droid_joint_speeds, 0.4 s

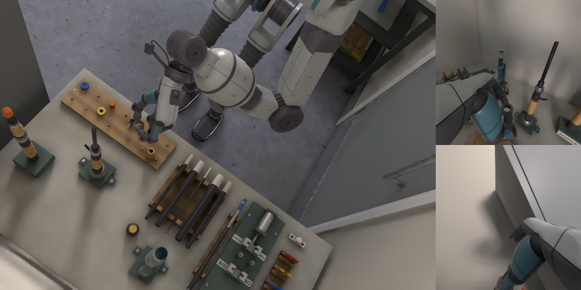R joints 90 62 -21 137 -121 78 -72, 585 -191 1483, 54 72 -43, 84 -48 25, 119, tips 21 -14 152, 30 130 154, 6 130 155. L joints 34 17 -41 133 -27 -104 102, 588 57 928, 53 -28 -80, -51 -86 -3, 13, tips 24 -35 133, 26 -81 135, 9 -55 81. Torso joints 486. Camera 930 294 1957, -41 -4 -91, -62 74 25

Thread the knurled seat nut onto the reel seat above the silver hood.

[-0.01, 0.01, 0.00, 0.00, 0.00, -0.01, 0.00, 0.00, 0.000, 0.000, 0.000, 0.000, 0.000, 0.000, 0.000, 0.000, 0.000, 0.39, -0.04, 0.23, 0.04, 0.55, -0.10, -0.42, 0.92, 0.000, 0.000, 0.000, 0.000, 0.000, 0.000, 0.000, 0.000, 0.000, 0.002]
